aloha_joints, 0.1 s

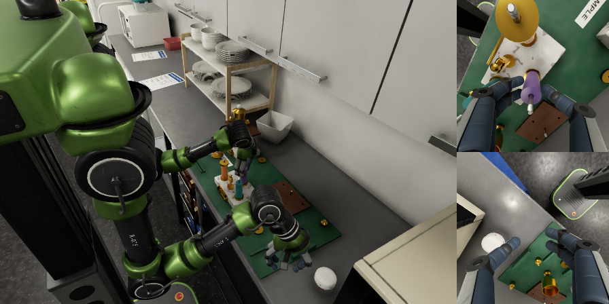R joints 14 -8 135 -20 -91 -156, 403 -341 1143, 0 -1 -100, -71 70 0, 40, tips 0 -29 146, 12 28 147, -12 28 147. L joints -25 10 108 -32 -94 -134, 517 82 1106, -3 2 -100, 86 51 -2, 28, tips 0 23 145, 12 -22 147, -12 -21 146. Torso joints 827. Base. Camera 82 -623 1856, 36 70 -62, 89 -46 -1
[-0.436, 0.169, 1.886, -0.558, -1.634, -2.345, 0.22, 0.000, 0.023, 0.145, 0.012, -0.022, 0.147, -0.012, -0.021, 0.146, 0.244, -0.148, 2.358, -0.343, -1.582, -2.722, 0.31, 0.000, -0.029, 0.146, 0.012, 0.028, 0.147, -0.012, 0.028, 0.147, 0.827, 0.000, 0.000, 0.000]

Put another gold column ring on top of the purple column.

[-0.424, 0.241, 1.962, -0.570, -1.763, -2.421, 0.22, 0.000, 0.022, 0.145, 0.012, -0.023, 0.147, -0.012, -0.022, 0.146, 0.244, -0.148, 2.358, -0.343, -1.582, -2.722, 0.32, 0.000, -0.030, 0.146, 0.012, 0.028, 0.147, -0.012, 0.028, 0.146, 0.827, 0.000, 0.000, 0.000]
